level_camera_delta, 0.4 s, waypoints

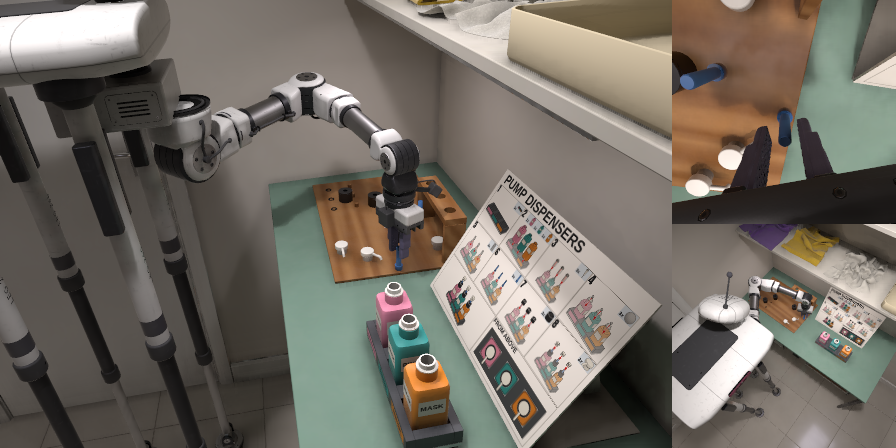R 101 640 938, -1 100 0, 53 0 -85, 28. Base. Camera 703, -3 52 86, 100 6 0

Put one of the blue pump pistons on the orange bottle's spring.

R500503500500500500479 B500500500
